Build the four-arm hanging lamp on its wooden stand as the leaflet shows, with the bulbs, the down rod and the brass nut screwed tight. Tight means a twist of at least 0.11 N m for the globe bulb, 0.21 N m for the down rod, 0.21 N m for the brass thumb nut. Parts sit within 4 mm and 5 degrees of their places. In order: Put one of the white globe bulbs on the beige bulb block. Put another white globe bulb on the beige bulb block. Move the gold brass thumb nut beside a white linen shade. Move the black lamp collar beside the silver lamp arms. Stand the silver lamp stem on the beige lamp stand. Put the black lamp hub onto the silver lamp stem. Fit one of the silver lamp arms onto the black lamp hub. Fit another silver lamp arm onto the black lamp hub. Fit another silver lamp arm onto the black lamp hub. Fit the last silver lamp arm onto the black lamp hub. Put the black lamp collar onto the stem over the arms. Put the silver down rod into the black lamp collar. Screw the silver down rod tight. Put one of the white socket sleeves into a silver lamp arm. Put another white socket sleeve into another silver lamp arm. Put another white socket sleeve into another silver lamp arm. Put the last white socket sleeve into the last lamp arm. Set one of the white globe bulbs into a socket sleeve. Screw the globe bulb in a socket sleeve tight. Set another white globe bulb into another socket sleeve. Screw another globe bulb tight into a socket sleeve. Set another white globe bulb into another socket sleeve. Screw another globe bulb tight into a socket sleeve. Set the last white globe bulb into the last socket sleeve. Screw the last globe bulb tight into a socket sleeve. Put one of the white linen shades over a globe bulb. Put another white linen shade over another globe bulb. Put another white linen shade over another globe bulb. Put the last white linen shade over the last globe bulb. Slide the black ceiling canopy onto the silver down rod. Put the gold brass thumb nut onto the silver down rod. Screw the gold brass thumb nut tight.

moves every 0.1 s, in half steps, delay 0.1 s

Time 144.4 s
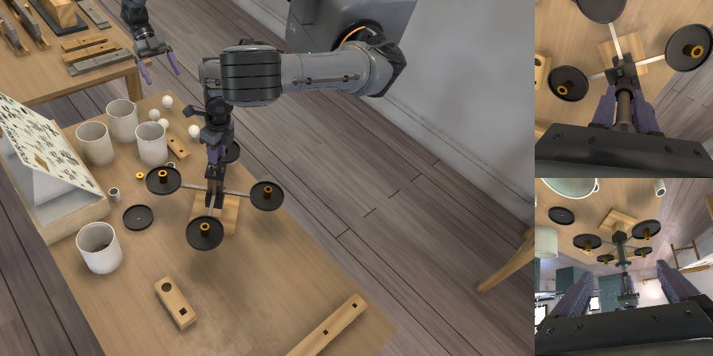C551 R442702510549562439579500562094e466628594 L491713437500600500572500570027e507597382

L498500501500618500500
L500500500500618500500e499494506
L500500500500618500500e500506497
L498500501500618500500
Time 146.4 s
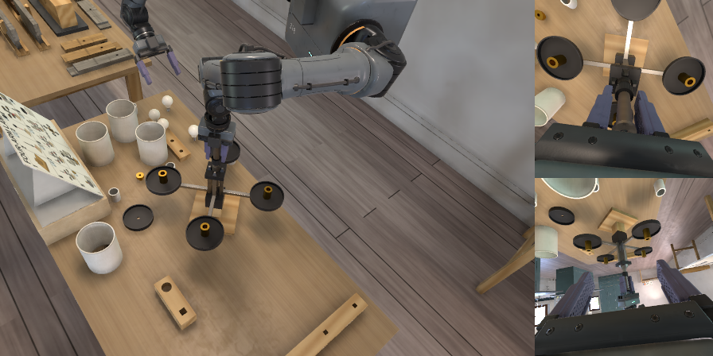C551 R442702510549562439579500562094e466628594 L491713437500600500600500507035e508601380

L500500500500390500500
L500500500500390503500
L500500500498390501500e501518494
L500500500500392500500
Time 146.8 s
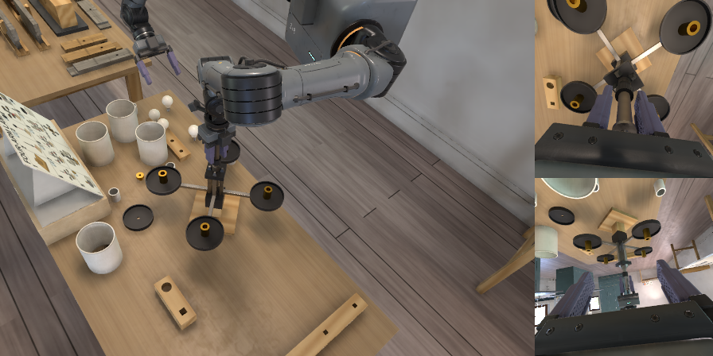C551 R442702510549562439579500562094e466628594 L491713437499600499562501579035e509605377

L498500501501392502500
L500502500501390502500e504518492
L500500500500392500500
L500500500500392500500
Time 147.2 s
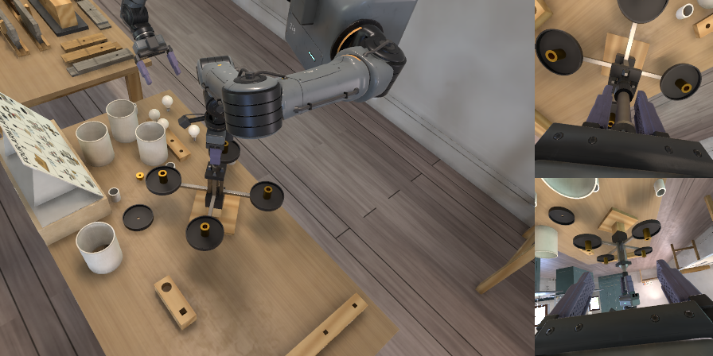C551 R442702510549562439579500562094e466628594 L491713437499600500483500599035e510609375

L500500500500390500500
L502500499500390500500e504516492
L500500500500390500500
L500500500500392500500
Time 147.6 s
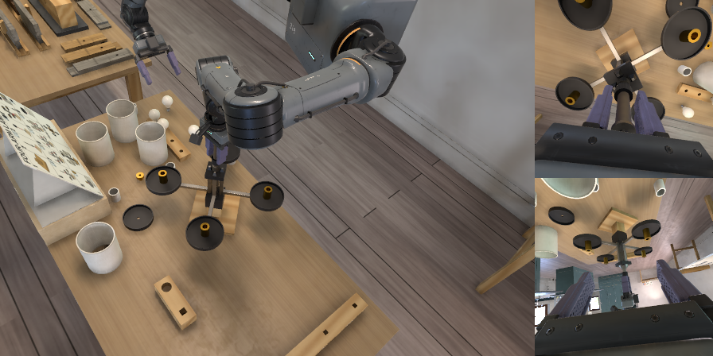C551 R442702510549562439579500562094e466628594 L491713437500600500416500554035e511614374

L500500500500392500500e500494503
L500500500501390502500e497486507
L500500500500390500500
L501500502500392500500e500508500
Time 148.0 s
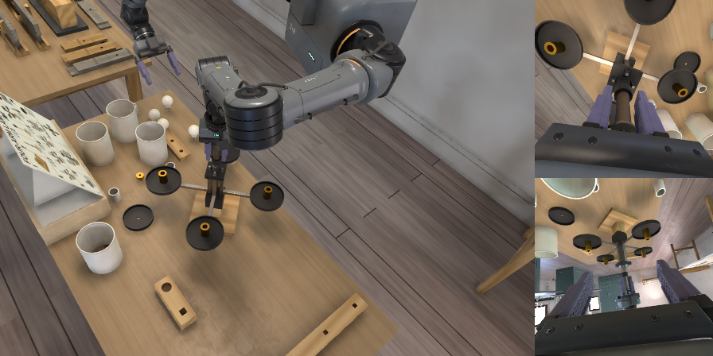C551 R442702510549562439579500562094e466628594 L491713437499600500404499474035e511614374

L500500500500392500500e496490508
L500500500500390500500
L500502500501390502500e503510498
L500504500501398502465
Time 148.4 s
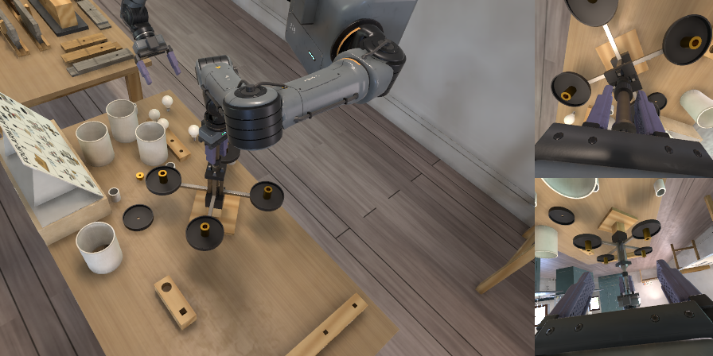C551 R442702510549562439579500562094e466628594 L491713437500600499455499411035e511614374

L500502500500438500500
L500500500500478500500
hold
hold
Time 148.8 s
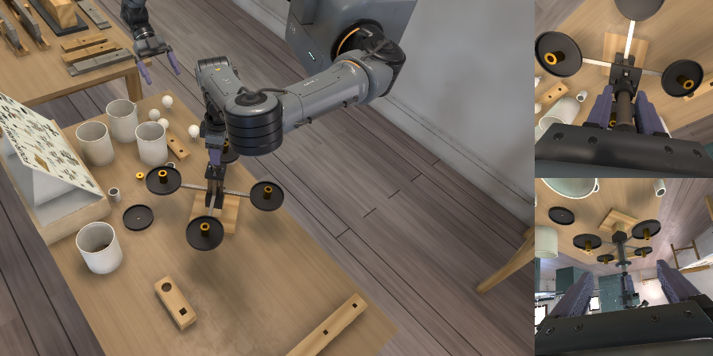C551 R442702510549562439579500562094e466628594 L491713437499600500492499400035e511616373

hold
L500500500500510500500
L500500500500550500500
L500500500499594498500e495482506
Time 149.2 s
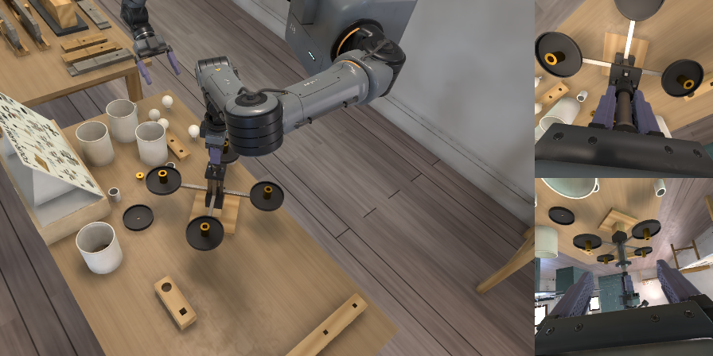C551 R442702510549562439579500562094e466628594 L491713437499600500484500401027e511616373

L498500501499614498500
L500500500500618500500e494476512
L498500501500618500500
L499500498500618500500
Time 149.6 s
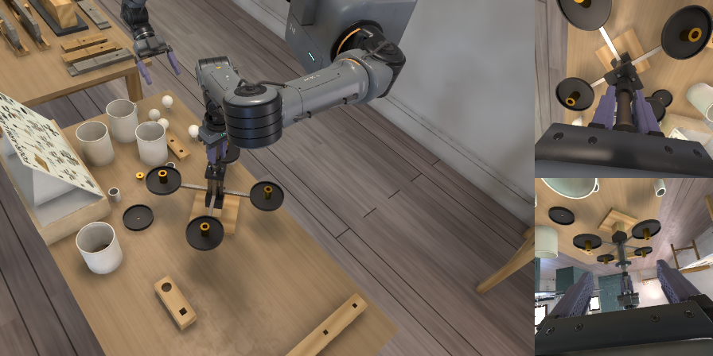C551 R442702510549562438579500562094e466628594 L491713437500600500415500447027e510611375

L500500500500618500500e495480511
L500500500500618500500
L500500500500618500500
L500500500500616500500e495476511
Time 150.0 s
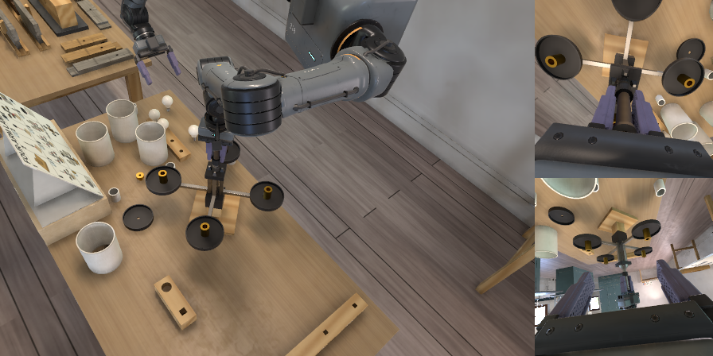C551 R442702510549562439579500562094e466628594 L491713437500600500406500534027e509607377

L500500500500616500500
L500500500500618500500
L500500500500618500500e494476519
L500502500497618500500
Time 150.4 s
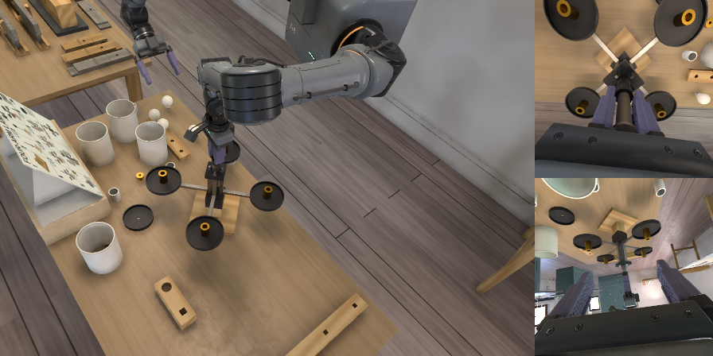C551 R442702510549562439579500562094e466628594 L491713437500600500467500594027e508601379

L500502500497618500500
L500502500500618500500
L500502500500618500500e500494503
L500500500500618500500
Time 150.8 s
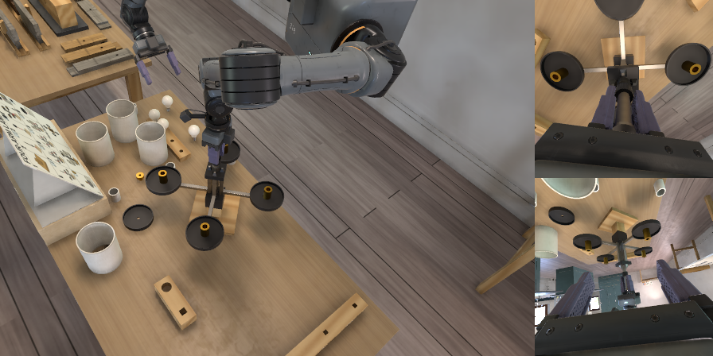C551 R442702510549562439579500562094e466628594 L491713437500600500553500585027e507598382

L500500500499618498500e497492507
L500500500499618498500e499508498
L500500500500618500500
L500500500500616500500e500494503
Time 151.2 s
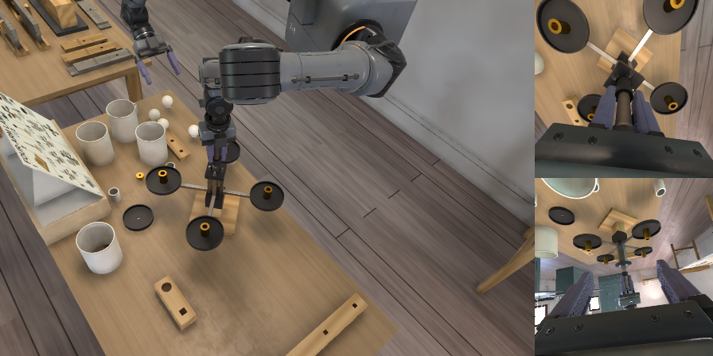C551 R442702510549562439579500562094e466628594 L491713437500600499599500511027e507597382

L500500500500616500500e500502503
L500500500499618498500
L499500498499618498500
L499500498499610498510
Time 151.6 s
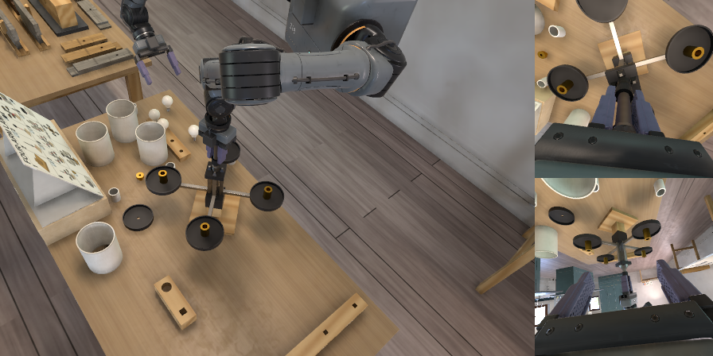C551 R442702510549562439579500562094e466628594 L491713437499600500571500429027e507595384

L500500500499568498508
L500500500500524500500
hold
hold
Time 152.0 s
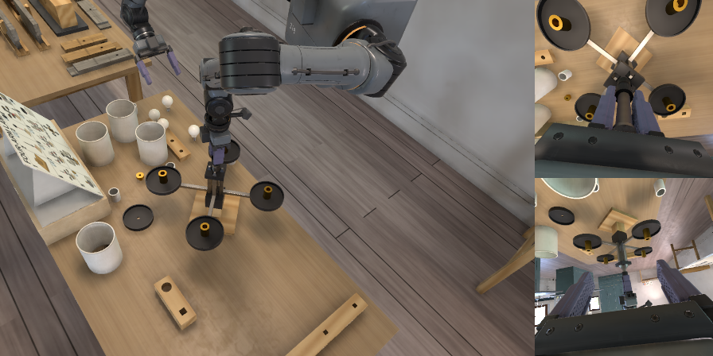C551 R442702510549562439579500562094e466628594 L491713437499600500536500407037e507594384

hold
hold
hold
L500498500500450500500
L500498500500400500500
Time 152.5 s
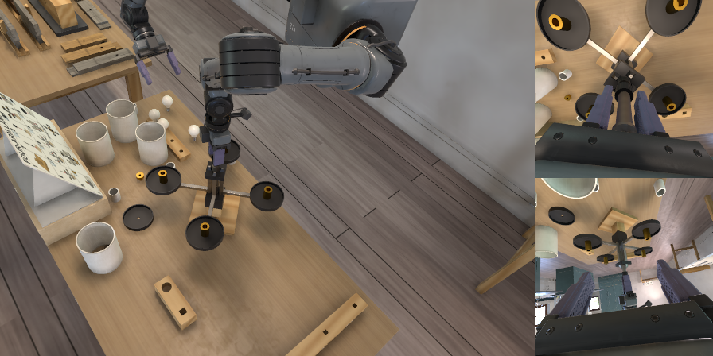C551 R442702510549562439579500562094e466628594 L491713437499600500541500409035e507595384

L500498500500384500500
L500500500500384500500
L500500500500382500500e503520488
L500500500500382500500
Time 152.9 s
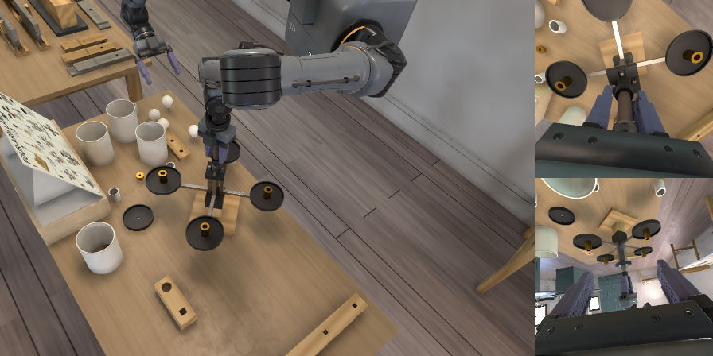C551 R442702510549562439579500562094e466628594 L491713437500600499596500473035e508600380

L500500500501382502500
L500502500501382502500
L502500499500382500500e503520493
L500500500500384500500
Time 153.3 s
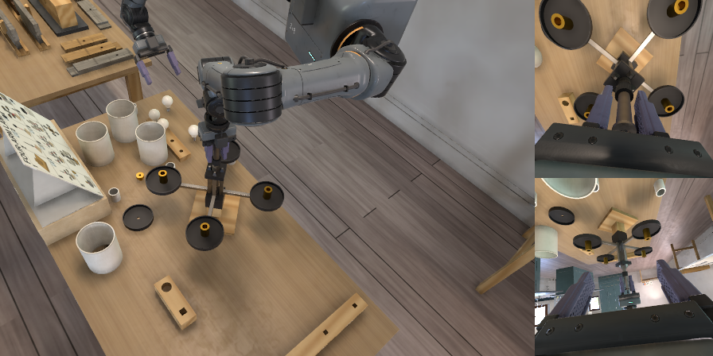C551 R442702510549562439579500562094e466628594 L491713437500600500581500559035e509605377

L500500500500384500500
L500500500500382500500
L500500500500382500500e502516496
L500500500498382501500
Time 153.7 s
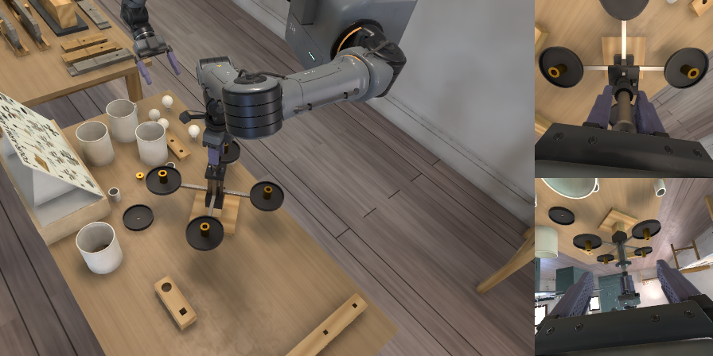C551 R442702510549562439579500562094e466628594 L491713437500600500505500600035e510610375

L498500501498384501500
L500502500500382500500
L500500500501382502500e505518494
Re500502500 L500500500501384502500e502504499
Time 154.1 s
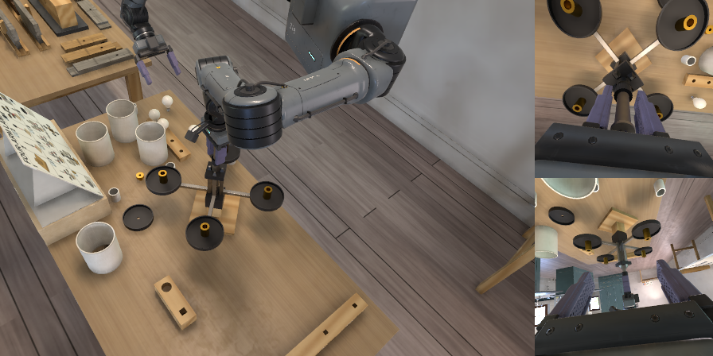C551 R442702510549562439579500562094e466628594 L491713437500600500425500566035e511614374

L500500500500382500500e496488505
L500500500500382500500
L500500500500382500500
Re498500501 L503502500500382500500e500496500
